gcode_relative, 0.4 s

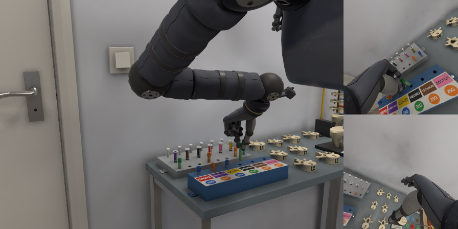R 529 -206 438, 0 0 -100, 100 0 0, 96, tips 15 -12 123, 21 106 124, 4 106 125, -13 107 122, -28 104 102. L 444 1 82, 6 1 -100, -98 -17 -6, 0, tips 15 -36 124, 16 -58 126, 7 -44 67, -10 -41 60, -21 -41 54. Camera -328 466 367, 93 -30 -21, -31 -95 -2

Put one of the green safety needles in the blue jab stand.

T2 G91 G1 X-1.0 Y2.0 Z-6.5 A0.0 B0.0 C0.0 S0.0
